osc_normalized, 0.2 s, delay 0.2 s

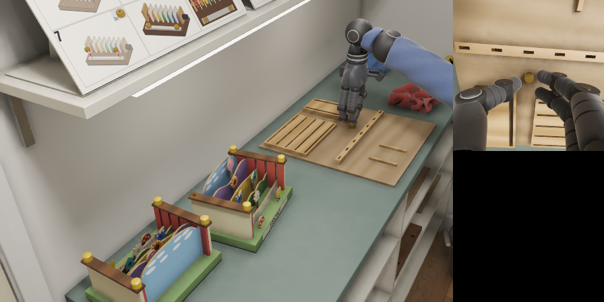R 393 -876 872, 0 0 -100, 72 69 0, 22, tips 0 -23 177, 15 22 179, -15 22 178. Base. Camera 984 385 1595, -12 -84 -52, -98 19 -7

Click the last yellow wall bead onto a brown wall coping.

[-0.012, -0.002, -0.065, 0.000, 0.000, 0.000, 0.71, 0.000, 0.000, 0.000, 0.000, 0.000, 0.000, 0.000, 0.000, 0.000, 0.000, 0.000, 0.000]
